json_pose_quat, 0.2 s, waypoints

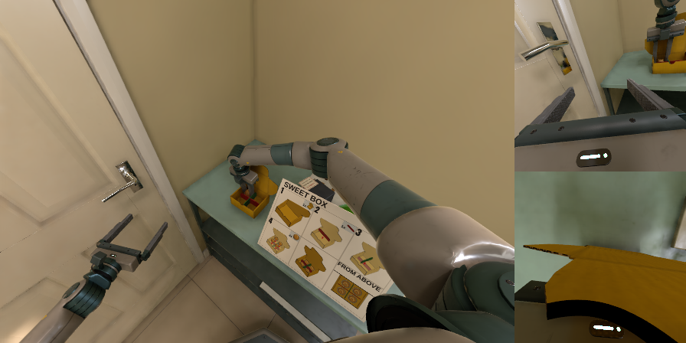R 727 -179 35, 10 -15 -98, -83 -55 0, 38. L 625 240 131, 87 -46 -18, -48 -87 -11, 128. Base. Camera 134 -25 755, 69 -23 -69, -32 -95 0
{"right": {"position": [0.727, -0.179, 0.035], "rotation": [0.042, 0.878, -0.471, 0.078], "gripper": 0.038}, "left": {"position": [0.625, 0.240, 0.131], "rotation": [0.118, 0.734, -0.227, 0.629], "gripper": 0.128}, "base": [0.000, 0.000, 0.000]}

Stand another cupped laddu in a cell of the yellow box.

{"right": {"position": [0.727, -0.179, 0.039]}, "left": {"position": [0.625, 0.240, 0.130]}}
